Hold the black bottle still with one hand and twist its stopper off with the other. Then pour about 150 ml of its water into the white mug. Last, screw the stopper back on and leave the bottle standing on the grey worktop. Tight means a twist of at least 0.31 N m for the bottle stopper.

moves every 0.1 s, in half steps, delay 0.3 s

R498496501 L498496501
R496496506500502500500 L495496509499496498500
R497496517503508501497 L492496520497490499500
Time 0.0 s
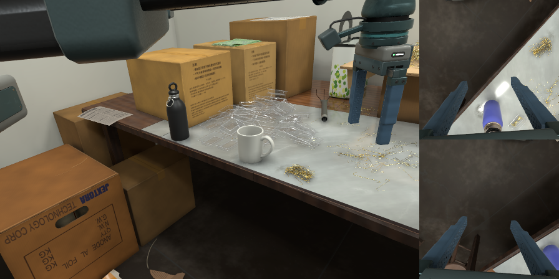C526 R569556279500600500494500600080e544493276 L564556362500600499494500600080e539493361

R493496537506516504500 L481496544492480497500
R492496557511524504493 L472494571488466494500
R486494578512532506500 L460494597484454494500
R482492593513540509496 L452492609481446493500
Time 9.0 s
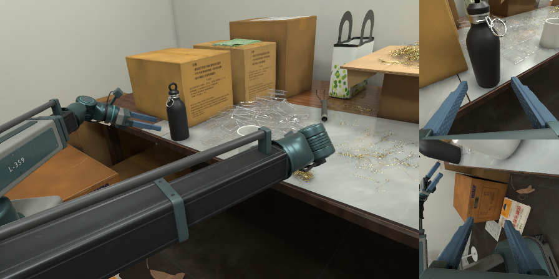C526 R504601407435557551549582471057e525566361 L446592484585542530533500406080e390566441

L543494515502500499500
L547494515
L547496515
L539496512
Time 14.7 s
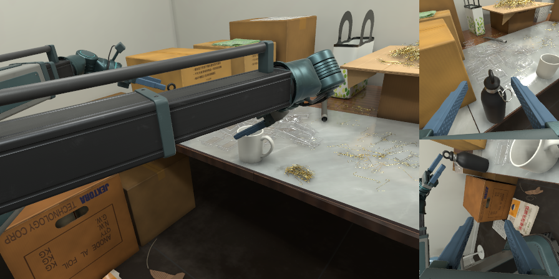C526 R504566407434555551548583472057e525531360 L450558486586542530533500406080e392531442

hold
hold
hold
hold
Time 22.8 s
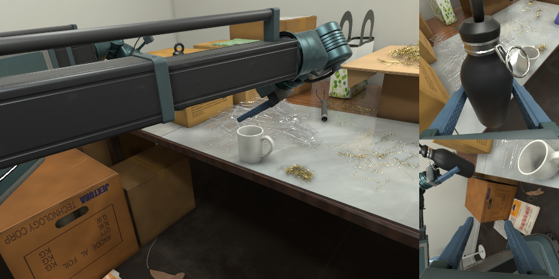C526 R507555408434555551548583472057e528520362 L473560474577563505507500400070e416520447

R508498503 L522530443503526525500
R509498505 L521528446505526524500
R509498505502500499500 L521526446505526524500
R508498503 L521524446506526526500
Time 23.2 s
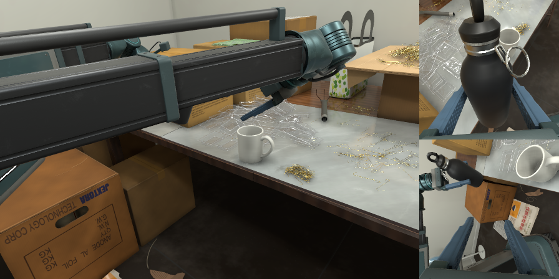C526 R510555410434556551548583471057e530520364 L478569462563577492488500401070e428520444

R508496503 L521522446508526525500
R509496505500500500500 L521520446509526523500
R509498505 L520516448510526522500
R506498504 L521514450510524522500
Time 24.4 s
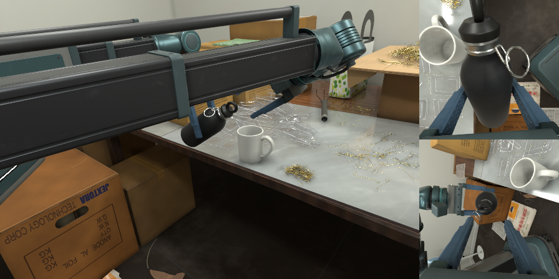C526 R515556413435556550549582471057e536520367 L491582433515598489440500420070e462520423

hold
R493498503499500498500
R485500510 L499494498499500498500
R475504517500500496500 L499494498498500496500
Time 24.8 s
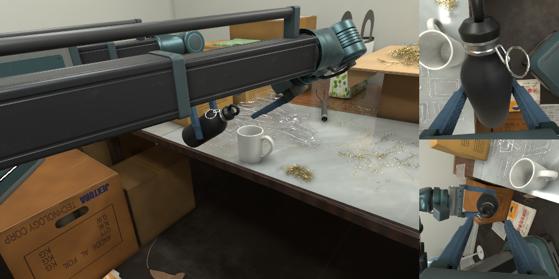C526 R516556413435557550549582471057e536520367 L492582432513599489439500421070e464520422

R470506521499498494500 L498494496498500496500
R468508522497498495500 L498492496497500495500
R469510519497498493500 L499492498495500494500
R471510518497498493500 L499492498495500494500
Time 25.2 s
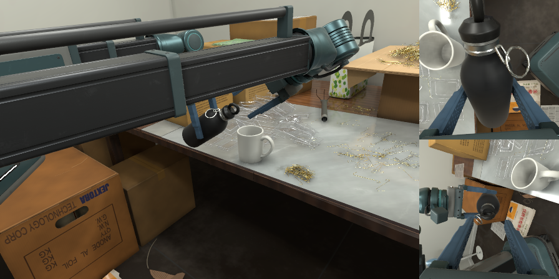C526 R512557416436559550551581471057e531520371 L492582432515598488439500421070e463520423

R476508516497500495500 L499492498496500495500
R483504510500500496500 L498494496498500496500
R489502505500500496500 L498494496499500498500
hold
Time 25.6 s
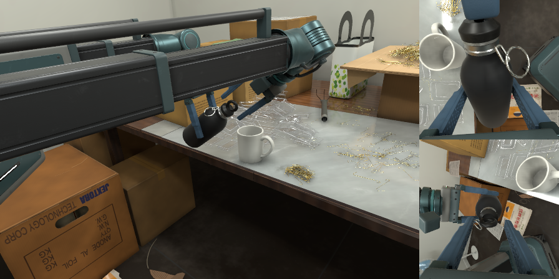C526 R506560420438563547555578470057e526520375 L492581431519597485439500421070e461520424

R497498499500500500500
hold
hold
hold
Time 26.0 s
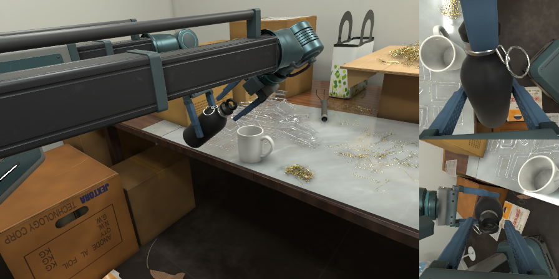C526 R504561422440565547557576469057e523520377 L492581431521596484439500421070e460520425

hold
hold
hold
R500494496
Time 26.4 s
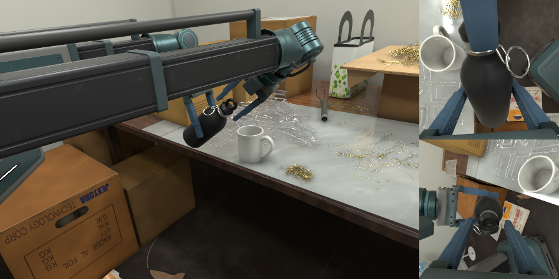C526 R504561422440565547557576469057e523520377 L492581431521596484439500421070e460520425

R499494494501500502470
hold
hold
R499496498
hold
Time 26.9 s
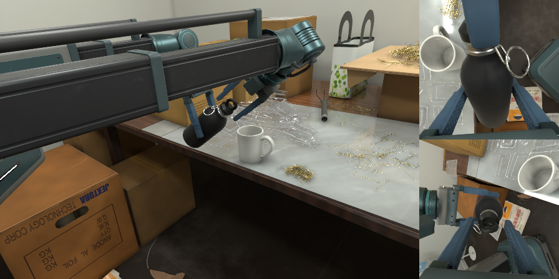C526 R504561422439564547557576469057e523520376 L492581431521596484439500421070e460520425

hold
hold
hold
R499496498504498498500
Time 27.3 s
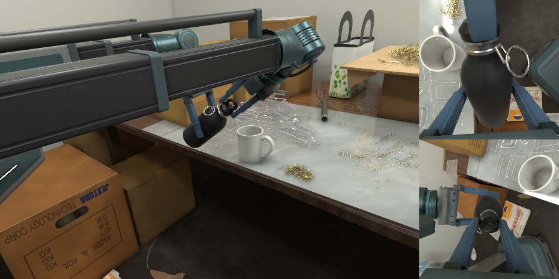C526 R504561422439564547557576469037e523520376 L492581431521596484439500421070e460520425

R499496498513488490500
R498496496526474481500
R498496496544454466500 L496496497501502502500
R497494499559436456500
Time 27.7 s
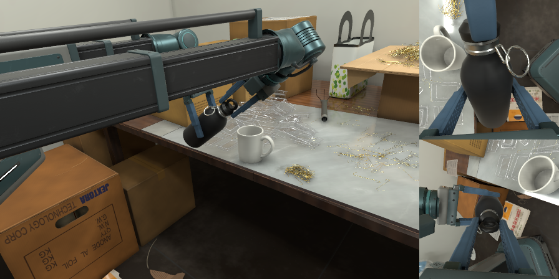C526 R504561422440564547558576471037e523520376 L493581431521596484439500420070e460520425

R497492499565430451500
R497492499565430451500
R497492499566430453500
R497492499566430453500
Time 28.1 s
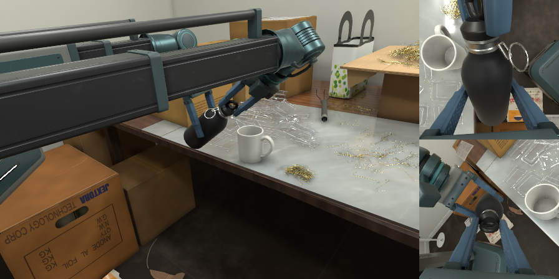C526 R505561422440565547580553529037e523520376 L492581431522596484440500420068e460520424

R496494497565430451500
R496494497565432451500
R496494497564432452500
R496494497564430452500
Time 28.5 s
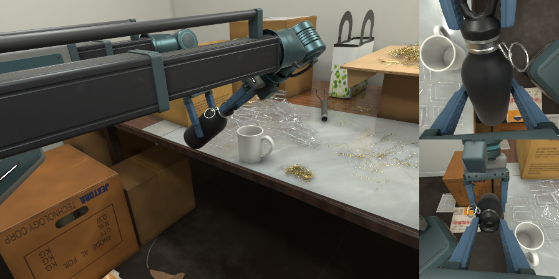C526 R505561422440565547560498580037e523520376 L492581431521596483439500421068e460520425

R496494497565430451500
R496494497565432451500
R496494497564432452500
R496494497564432452500
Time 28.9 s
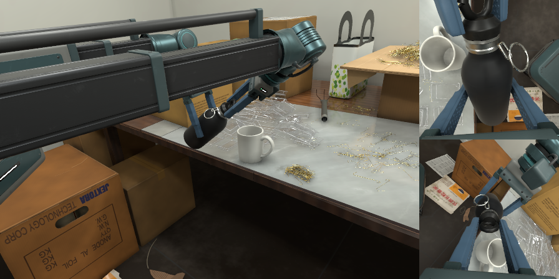C526 R505561422440565547504444583037e523520376 L492581431521596483439500421068e460520425

R498494496565432451500
R498494496565432451500
R498494496565432451500 L500496500501498502500
R498494496565432451500
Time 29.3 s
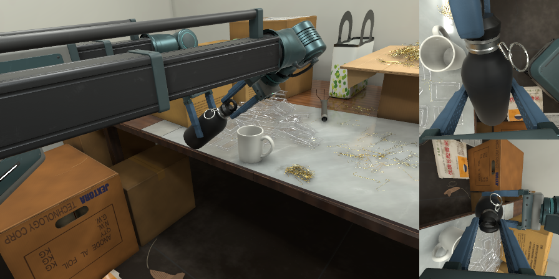C526 R505561422440565547452424543037e523520376 L492581431521596484438500421068e460520424

R498494496565432451500
R497494495565432451500
R497494495565432451500 L497496499
R498496496565432451500
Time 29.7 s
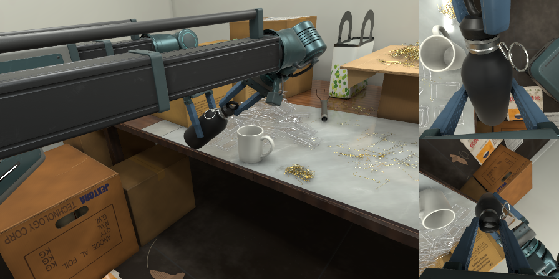C526 R505561422440564547420450467037e523520376 L492581431520597484439500421068e460520424

R500496496564432452500
R500496496565432451500 L497496499501500502500
R500496496565432451500
R500494496565434451500
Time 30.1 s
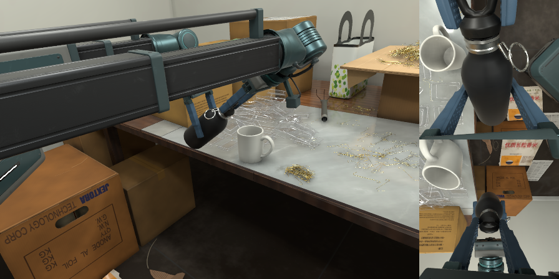C526 R505561422439564547438498422037e523520376 L492581431521597484439500421068e460520424

R501494497565434451500 L497496499
R503494496563438455500
R501494497540460472500
hold
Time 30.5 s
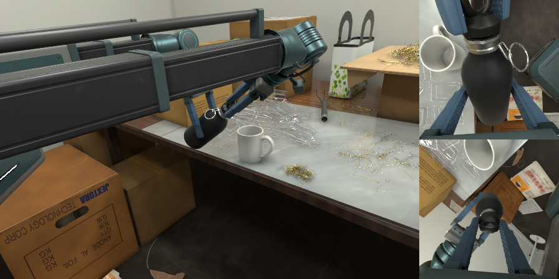C526 R505561421439564547499559419037e524520376 L492581431520597484439500421068e460520424

L496496497501500502500
hold
R501492497503502501510
hold
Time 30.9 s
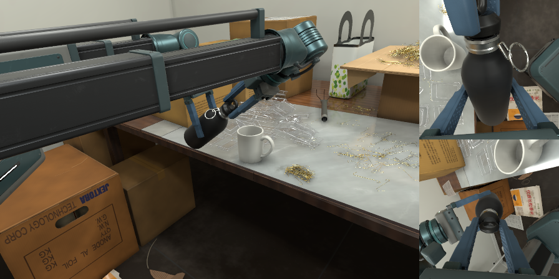C526 R505561421439564546521570431037e524520376 L492581431520597484439500421068e461520424

hold
R499492498503500501500
hold
hold
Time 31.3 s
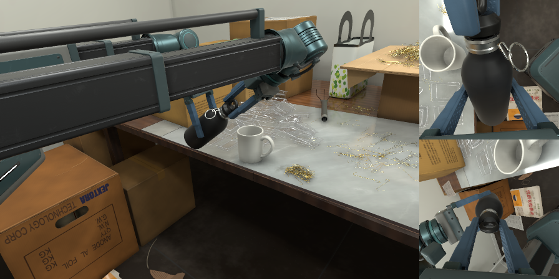C526 R505561421439564547521570431037e524520376 L492581431520597484439500421068e461520424

R498496496501502502500
R497496499492510506500
R496498500481520516500
R496498500461540530500
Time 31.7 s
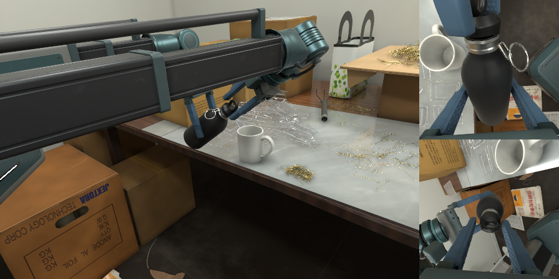C526 R505560421439563547520570432047e524520375 L492581431520597485439500421068e461520424

R497498499444560545500
R497496499437568550500
R496496497441564548500
R498498496463538529500
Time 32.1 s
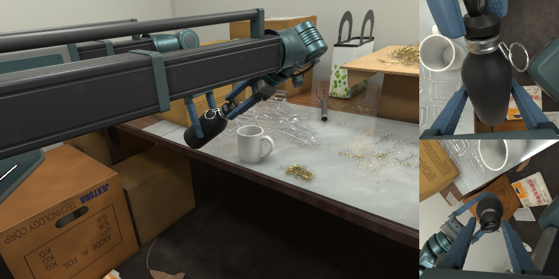C526 R505560421439564547484549414047e524520376 L492581431520597485439500421068e461520424

R499498498487514510500
hold
R496496497500500500479
hold
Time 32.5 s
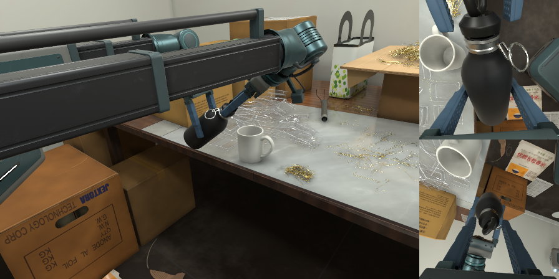C526 R505561421439564547450516415047e524520376 L492581431520597485439500421068e461520424

hold
R499496498
hold
hold
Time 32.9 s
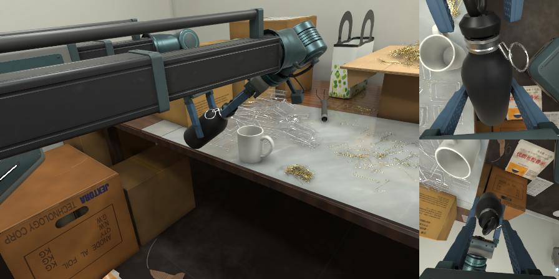C526 R505561421439564547450516415047e523520376 L492581431520597485439500421068e461520424

R498496496505494497500
R498496496528470480500
R499496498552446460500
R499496498564434452500
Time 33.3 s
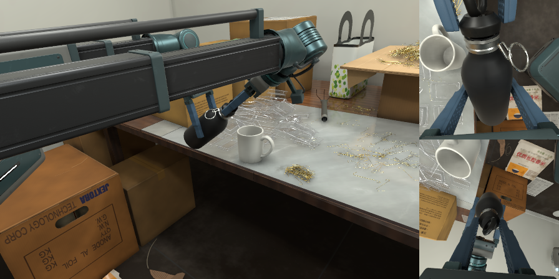C526 R505561421439564547452517414037e524520376 L492581431520597485439500421068e461520424

R499494498564434452500
R501494497549452463500
R500494496530470479500
R500494496515486490500
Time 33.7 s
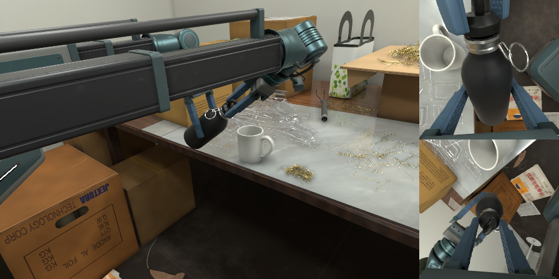C526 R505561421439564547504561421037e524520376 L492581431520597484439500421068e461520424

hold
hold
L497496499
hold
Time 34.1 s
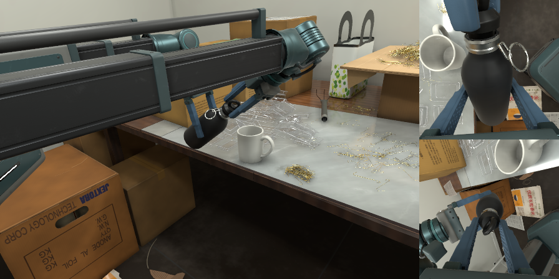C526 R506560421439563547521571432037e524520375 L492581431520597484439500421068e461520424

R505494496501500502500 L497496499504500503500
R511490490504502503500 L497498499504500505500
R532492487504508500500 L501500506505498506500
R549498488505514496500 L506502517509496509500
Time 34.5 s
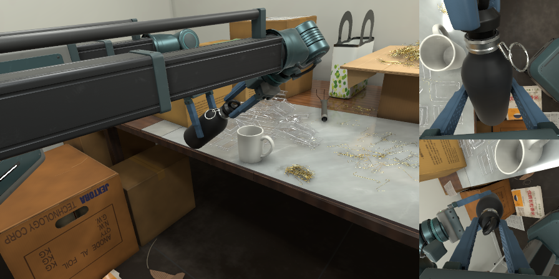C526 R506560421439563547520571432037e524520375 L492581431520597485439500421068e461520425

R555510498505520487500 L517502541510492513500
R549518510503524479500 L526502559511488515500
R544520512502524477500 L530500568510486517500
R539514508503520479500 L531498565514486520500
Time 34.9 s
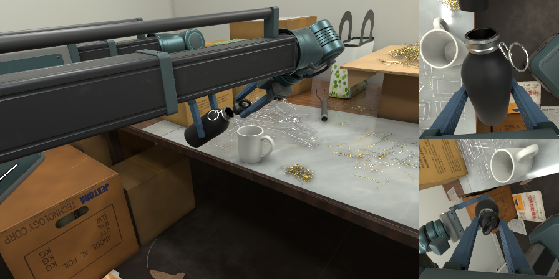C526 R516560419446564555517572433037e529520370 L494582436513599491442500419068e467520426

R530508503503514483500 L525496552515488522500
R521504501501510488500 L515494535514492520500
R509500500501506493500 L503492521510496515500
L498492505504498509500
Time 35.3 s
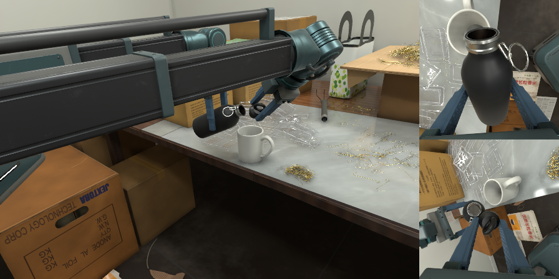C526 R524564422465570562518570431037e526520368 L501583450498600501450500413068e482520434

hold
R499496498 L497494499503500501500
hold
hold
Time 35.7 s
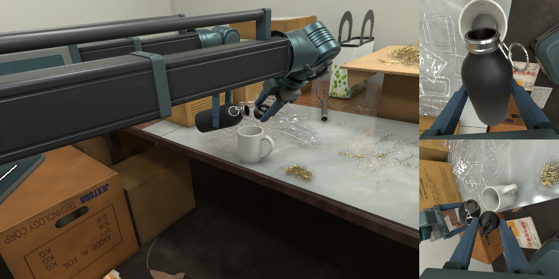C526 R526565422469571563518570431037e525520367 L501583453490599505452500412068e487520435

L496492500504500509500
L490488502508500516500
L489484505513500523500
L489478505515500526500
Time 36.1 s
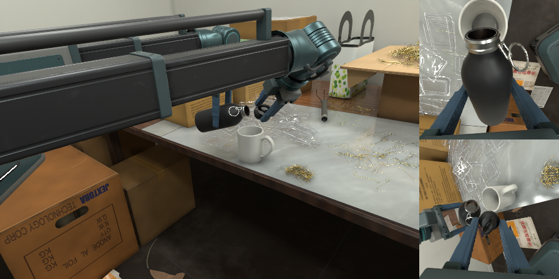C526 R526565422469571563518570431037e525520367 L501582453488599507452500412068e488520434

L494474501516500528500
L496472500515500526500
L497476499511500519500
L499484498507500510500
